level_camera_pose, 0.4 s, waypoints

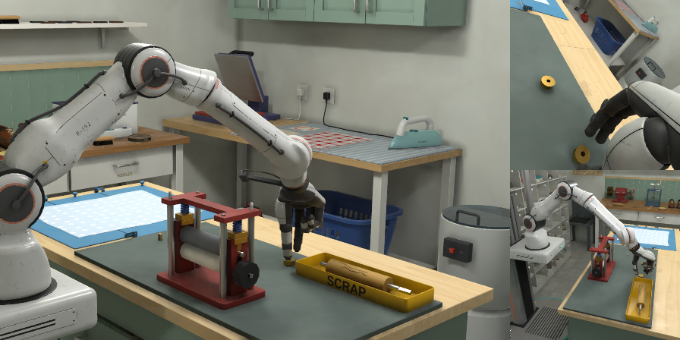R 96 600 1870, 0 100 1, 22 -1 98, 42, tips 21 34 177, 34 97 178, 9 98 178, -14 57 94, -30 55 85. Base. Camera 660, 0 21 98, 100 -1 0
R524650717500600501522499598042t500500500i500500500m500500500r500500500l500500500 B500500500

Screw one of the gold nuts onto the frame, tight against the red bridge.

R523657717501600500522500598040t500502500m500499500
